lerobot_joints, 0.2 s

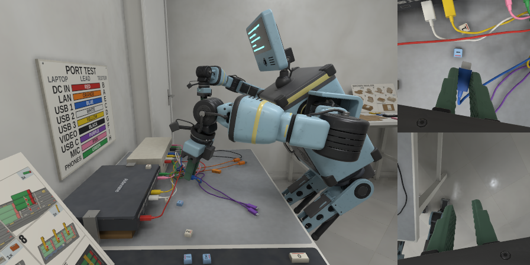R joints 146 49 -90 100 -73 102 -148, 511 -260 207, 3 2 -100, 35 -94 0, 23. L joints 131 72 -88 98 94 -79 2, 558 423 107, 30 -15 -94, -41 -91 1, 16. Torso joints 305. Base. Camera 513 1049 398, 2 -97 -25, -100 -2 -3
{"right_j1.pos": 146.4, "right_j2.pos": 48.8, "right_j3.pos": -90.3, "right_j4.pos": 99.6, "right_j5.pos": -73.0, "right_j6.pos": 102.1, "right_j7.pos": -147.8, "right_grip.pos": 21, "left_j1.pos": 131.0, "left_j2.pos": 72.0, "left_j3.pos": -88.2, "left_j4.pos": 97.7, "left_j5.pos": 93.7, "left_j6.pos": -79.1, "left_j7.pos": 1.6, "left_grip.pos": 15, "t1.pos": 304.9, "forward.pos": 0.0, "left.pos": 0.0, "turn_left.pos": 0.0}

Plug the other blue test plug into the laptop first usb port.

{"right_j1.pos": 146.4, "right_j2.pos": 48.8, "right_j3.pos": -90.3, "right_j4.pos": 99.6, "right_j5.pos": -72.9, "right_j6.pos": 102.1, "right_j7.pos": -147.8, "right_grip.pos": 21, "left_j1.pos": 129.6, "left_j2.pos": 68.3, "left_j3.pos": -88.7, "left_j4.pos": 90.6, "left_j5.pos": 87.9, "left_j6.pos": -78.1, "left_j7.pos": 14.3, "left_grip.pos": 0, "t1.pos": 304.9, "forward.pos": -0.1, "left.pos": 0.0, "turn_left.pos": 0.0}
